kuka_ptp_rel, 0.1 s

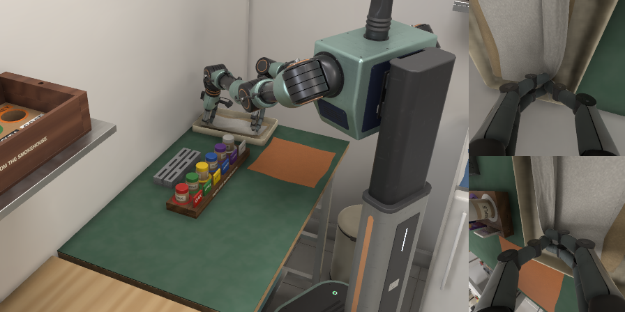R joints 45 -13 42 20 -98 67, 567 -8 40, -25 44 -86, 49 -71 -51, 0, tips 0 -4 142, 12 6 145, -12 4 144. L joints 54 -12 31 -8 -68 -44, 717 104 39, 29 -4 -96, -55 81 -20, 0, tips 0 4 142, 12 -5 145, -12 -6 145. Torso joints 757. Base. Camera -873 1196 1106, 67 -52 -54, -60 -80 2

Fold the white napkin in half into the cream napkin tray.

R: PTP_REL {A1 0.12, A2 -0.09, A3 -0.49, A4 -0.05, A5 0.37, A6 -0.05}
L: PTP_REL {A1 -0.01, A2 0.08, A3 -0.29, A4 0.05, A5 0.30, A6 -0.03}
